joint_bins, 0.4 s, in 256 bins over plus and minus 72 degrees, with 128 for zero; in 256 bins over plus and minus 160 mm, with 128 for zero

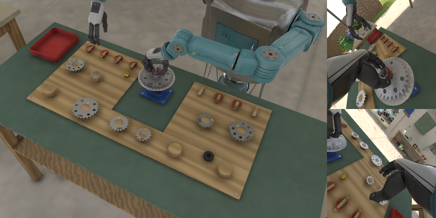R joints 130 80 -104 98 98 -66 -2, 527 -427 189, 0 0 -100, 94 34 -1, 68, tips 15 5 124, 24 88 126, 6 89 126. L joints 106 -1 -87 74 97 -57 -6, 496 -158 134, -2 0 -100, -18 98 0, 39, tips 15 -20 124, 24 -73 125, 6 -74 125. Torso joints 217. Base. Camera 1150 370 960, -49 -37 -79, -62 79 2

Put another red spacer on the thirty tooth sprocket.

128 128 128 128 128 128 128 181 128 128 128 128 128 128 128 128 128 126 128 127 129 126 130 128 94 128 128 128 128 128 128 128 128 128 128 128 128 128
